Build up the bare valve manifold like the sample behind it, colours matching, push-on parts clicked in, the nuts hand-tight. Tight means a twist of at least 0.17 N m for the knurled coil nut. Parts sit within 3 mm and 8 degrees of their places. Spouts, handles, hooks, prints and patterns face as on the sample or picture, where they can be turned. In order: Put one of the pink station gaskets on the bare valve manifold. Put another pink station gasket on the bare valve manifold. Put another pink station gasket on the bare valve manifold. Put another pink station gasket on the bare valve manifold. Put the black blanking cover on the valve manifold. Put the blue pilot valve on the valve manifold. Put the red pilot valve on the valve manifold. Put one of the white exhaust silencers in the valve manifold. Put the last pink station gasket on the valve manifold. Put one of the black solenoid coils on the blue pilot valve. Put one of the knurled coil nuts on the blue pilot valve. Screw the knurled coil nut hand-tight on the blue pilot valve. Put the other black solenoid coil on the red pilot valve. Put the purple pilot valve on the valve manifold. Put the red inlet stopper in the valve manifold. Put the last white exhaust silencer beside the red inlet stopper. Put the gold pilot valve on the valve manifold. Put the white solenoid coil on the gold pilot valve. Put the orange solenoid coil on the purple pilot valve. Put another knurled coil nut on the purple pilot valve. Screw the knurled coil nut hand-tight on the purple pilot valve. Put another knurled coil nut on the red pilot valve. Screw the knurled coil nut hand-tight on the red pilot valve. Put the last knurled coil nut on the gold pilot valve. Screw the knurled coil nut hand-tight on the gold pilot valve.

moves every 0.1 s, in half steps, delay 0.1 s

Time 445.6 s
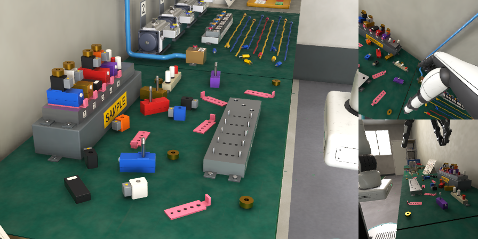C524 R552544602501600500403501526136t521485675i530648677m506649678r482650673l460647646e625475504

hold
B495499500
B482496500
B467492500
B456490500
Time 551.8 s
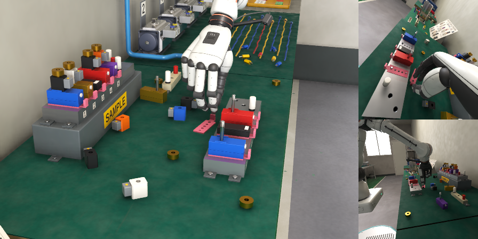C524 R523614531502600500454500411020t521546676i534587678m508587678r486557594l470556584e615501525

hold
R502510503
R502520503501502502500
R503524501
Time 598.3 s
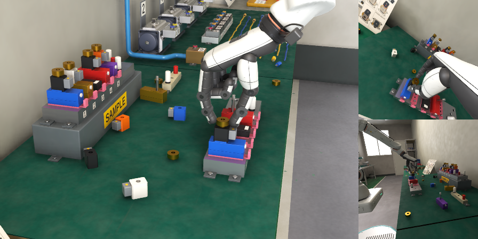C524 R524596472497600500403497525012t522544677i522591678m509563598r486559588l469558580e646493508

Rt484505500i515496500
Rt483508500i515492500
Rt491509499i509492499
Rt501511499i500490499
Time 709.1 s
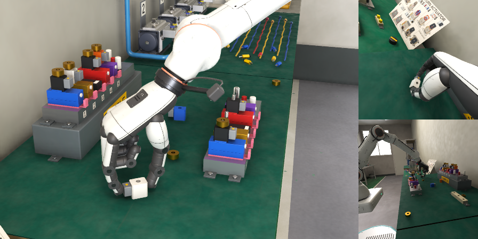C524 R480619441500600500407501462024t521535677i521599679m509562605r486557594l469556585e597511491

Rt501517496i502483496m500499495r500500496l501500496
Rt502524494i503477493
Rm500500495r500500496l501501496
Rt502524494i503478494m500500495r500500496l501501496
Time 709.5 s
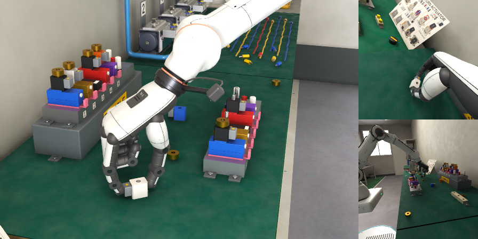C524 R480619441500600500407501462022t521536676i522597678m509561601r486557590l470556581e597511491

Rr500500496
Rm500500496r499501496l500501497
Rm500500496r499501496l500501497
R504490502
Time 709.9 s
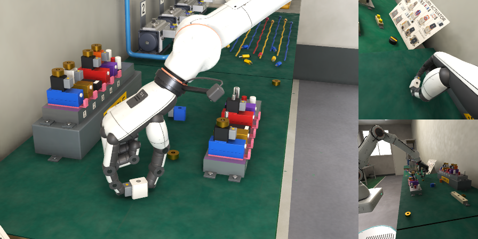C524 R480619441500600500407501462022t521536676i522597678m509561595r486558585l470558577e597511491

R504476502500502500500m500500496r500501496l500501497
R509460506498512501500
R516448514500524500500m500501497l500501497
R523450518500536500500m500502498r500502498
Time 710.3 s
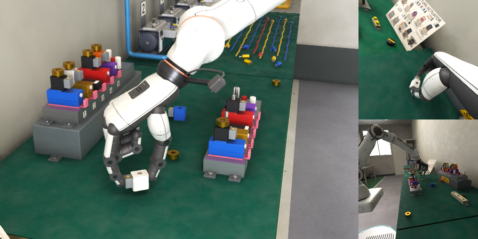C524 R481614442500600500405500468022t521536676i522597678m509561591r486558581l469559574e599509491

R526456519502544499500
R527464521502548499500
R526468524503552501500
R529472524503556501500
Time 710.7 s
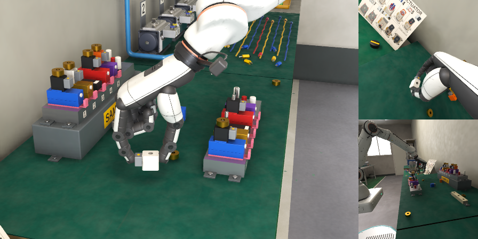C524 R486605447500600499400500501023t521536676i522597678m509563589r486560580l469559572e607505492

R529476524504558500500
R529476524503558498500
R527478521503558498500
R527480521503558498500
